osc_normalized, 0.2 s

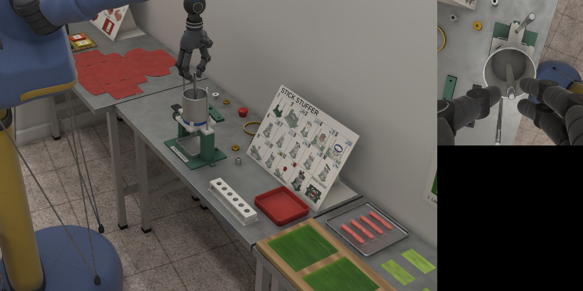R 577 -203 329, -3 -1 -100, -96 -30 3, 21, tips 0 -22 176, 15 21 178, -15 21 178. Base. Camera -200 -2009 1330, 36 75 -56, 90 -43 1

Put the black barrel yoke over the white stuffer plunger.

[-0.003, 0.000, 0.118, 0.000, 0.000, 0.000, 0.73, 0.000, 0.000, 0.000, 0.000, 0.000, 0.000, 0.000, 0.000, 0.000, 0.000, 0.000, 0.000]
